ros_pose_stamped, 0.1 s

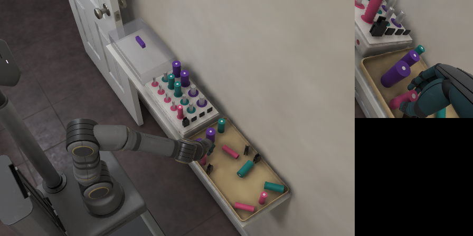R 424 -97 61, -1 0 -100, 97 23 -1, 23, tips 13 21 105, 18 57 105, 3 57 106. Base. Camera 12 -651 1347, 28 48 -83, 83 -56 -4
pose: {position: {x: 0.4245, y: -0.0975, z: 0.0610}, orientation: {x: -0.618, y: -0.786, z: 0.003, w: 0.001}}
gripper: {position: 0.0230}
thumb: {thumb_x: 0.0130, thumb_y: 0.0211, thumb_z: 0.1047}
index: {index_x: 0.0179, index_y: 0.0569, index_z: 0.1055}
middle: {middle_x: 0.0030, middle_y: 0.0565, middle_z: 0.1056}
base: {forward: 0.0000, left: 0.0000, turn_left: 0.000}

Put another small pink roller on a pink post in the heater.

pose: {position: {x: 0.4252, y: -0.0978, z: 0.0555}, orientation: {x: -0.619, y: -0.785, z: 0.003, w: 0.001}}
gripper: {position: 0.0135}
thumb: {thumb_x: 0.0130, thumb_y: 0.0259, thumb_z: 0.1049}
index: {index_x: 0.0179, index_y: 0.0508, index_z: 0.1055}
middle: {middle_x: 0.0030, middle_y: 0.0505, middle_z: 0.1056}
base: {forward: 0.0001, left: 0.0001, turn_left: 0.000}
